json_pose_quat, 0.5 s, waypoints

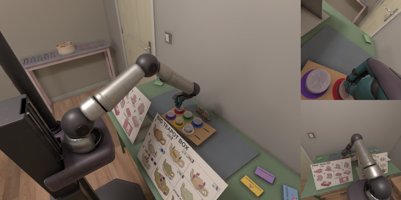R 656 137 84, 0 0 -100, 12 99 0, 0, tips 15 43 124, 23 50 125, 6 49 125, -10 43 56, -22 42 51. Base. Camera 113 -509 816, 36 70 -62, 86 -50 -7
{"arm": {"position": [0.656, 0.137, 0.084], "rotation": [0.000, -0.058, -0.998, 0.001], "gripper": 0.000, "thumb": [0.015, 0.043, 0.124], "index": [0.023, 0.050, 0.125], "middle": [0.006, 0.049, 0.125], "ring": [-0.010, 0.043, 0.056], "little": [-0.022, 0.042, 0.051]}, "base": [0.000, 0.000, 0.000]}

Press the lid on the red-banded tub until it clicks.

{"arm": {"position": [0.669, 0.138, 0.061], "rotation": [-0.002, -0.058, -0.998, 0.000], "thumb": [0.016, 0.054, 0.120], "index": [0.022, 0.044, 0.123], "middle": [0.006, 0.045, 0.122], "ring": [-0.010, 0.044, 0.056]}}
